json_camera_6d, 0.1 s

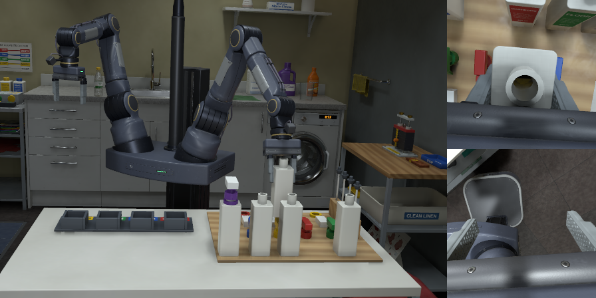R -564 -182 1958, -5 97 22, -91 -13 39, 110. L 180 92 1634, 0 99 -13, -99 -1 -12, 56. Base. Camera 635, 5 -97 -22
{"right": {"position": [-0.564, -0.182, 1.958], "rotation": [-0.405, 0.184, -0.896, -0.913, -0.132, 0.386], "gripper": 0.110}, "left": {"position": [0.180, 0.092, 1.634], "rotation": [0.120, -0.126, -0.985, -0.993, -0.014, -0.119], "gripper": 0.056}, "base": [0.000, 0.000, 0.000]}

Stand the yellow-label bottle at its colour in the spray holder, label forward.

{"right": {"position": [-0.564, -0.182, 1.958], "rotation": [-0.405, 0.184, -0.896, -0.913, -0.130, 0.386], "gripper": 0.110}, "left": {"position": [0.113, 0.088, 1.639], "rotation": [0.120, -0.124, -0.985, -0.993, -0.016, -0.119], "gripper": 0.051}, "base": [0.000, 0.000, 0.000]}
